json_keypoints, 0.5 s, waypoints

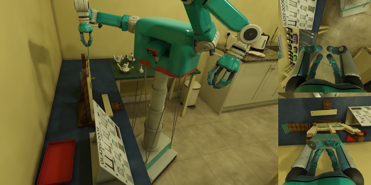R 407 -312 1254, -2 6 -100, 97 23 -1, 5, tips 0 -8 124, 8 0 123, 0 10 123, -10 0 123. L 275 443 1260, 30 -15 -94, -81 -56 -16, 19, tips 0 16 123, 17 0 123, 0 -16 123, -17 0 123. Base. Camera 940 606 1585, -63 -55 -55, -69 72 7
{"right": {"points": [409.4, -318.8, 1373.3, 394.5, -314.7, 1253.7, 418.5, -309.0, 1253.5], "thumb": [0.0, -7.9, 124.0], "index": [8.4, 0.0, 123.2], "middle": [0.0, 10.2, 123.2], "ring": [-10.4, 0.0, 123.2]}, "left": {"points": [239.1, 461.1, 1373.2, 258.5, 431.6, 1256.9, 290.6, 453.5, 1263.3], "thumb": [0.0, 16.4, 122.9], "index": [16.8, 0.0, 123.1], "middle": [0.0, -16.4, 122.9], "ring": [-16.8, 0.0, 123.0]}, "base": [0.0, 0.0, 0.000]}

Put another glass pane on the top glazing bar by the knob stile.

{"right": {"points": [415.6, -315.9, 1372.9, 405.7, -319.2, 1253.0, 425.0, -313.9, 1252.9], "thumb": [0.0, -0.8, 120.5], "index": [0.3, 0.0, 118.7], "middle": [-1.0, 1.4, 119.2], "ring": [-1.3, 0.0, 118.6]}, "left": {"points": [238.8, 460.7, 1373.8, 258.2, 431.3, 1257.4, 290.3, 453.1, 1263.9], "thumb": [0.0, 16.1, 122.8], "index": [17.6, 0.0, 123.1], "middle": [0.0, -17.1, 123.4], "ring": [-17.0, 0.0, 123.0]}}
